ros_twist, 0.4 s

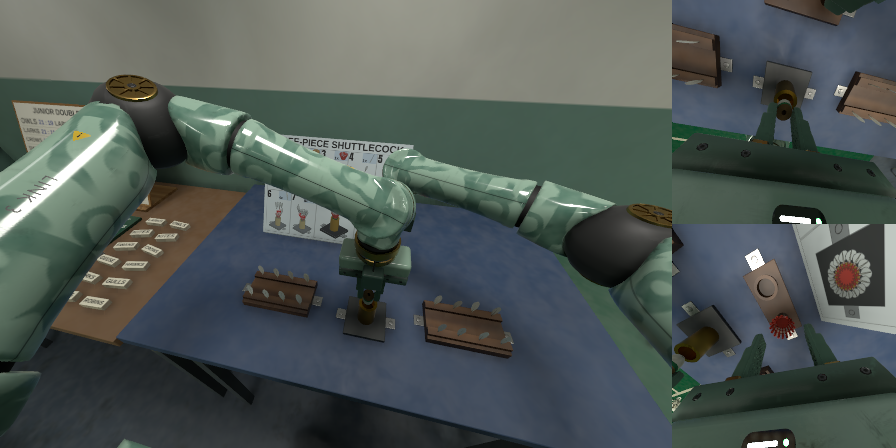R 562 -32 937, 0 0 -100, 98 -20 0, 54. L 408 1 962, 0 -1 -100, -1 -100 1, 21. Base. Camera 160 17 1353, 73 15 -66, 20 -98 0

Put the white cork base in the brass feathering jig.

right_twist: {linear: {x: -0.004, y: 0.000, z: -0.025}, angular: {x: 0.00, y: 0.00, z: 0.00}}
right_gripper: {position: 0.054}
left_twist: {linear: {x: 0.003, y: -0.002, z: -0.016}, angular: {x: 0.00, y: 0.00, z: 0.00}}
left_gripper: {position: 0.015}
cmd_vel: {linear: {x: 0.000, y: 0.000}, angular: {z: 0.000}}
